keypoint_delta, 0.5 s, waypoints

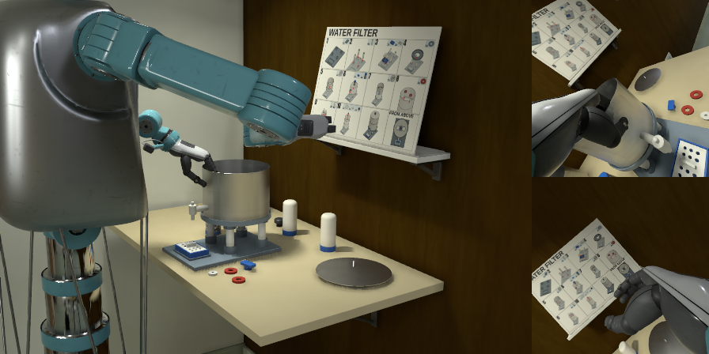R 103 209 1424, 4 14 99, 100 4 -5, 36, tips 15 21 124, 23 72 125, 6 72 125. L -173 419 1665, 20 98 3, -98 20 -4, 0, tips 25 -55 113, 20 -76 127, 4 -62 127. Base. Camera 618, 0 23 97, 100 -1 0

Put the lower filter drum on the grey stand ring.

R500500500495500500504500500t500501500i500500500m500500500 L502483499452509499549489503t491537511i504491499m502485499
